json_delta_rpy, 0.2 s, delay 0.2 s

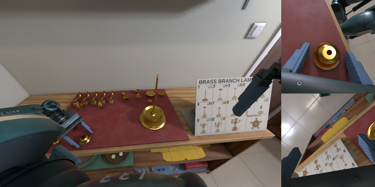R 319 -149 343, 0 0 -100, 0 100 0, 110. L 198 395 28, 1 -70 -72, -100 -2 0, 68. Base. Head 26 37. Camera 107 38 487, 72 35 -60, 44 -90 0

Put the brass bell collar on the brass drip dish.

{"left": {"position": {"x": 0.0, "y": -0.1, "z": 0.1}, "rotation": {"roll": 0.4, "pitch": -0.2, "yaw": 0.0}, "grip": 0.22}}
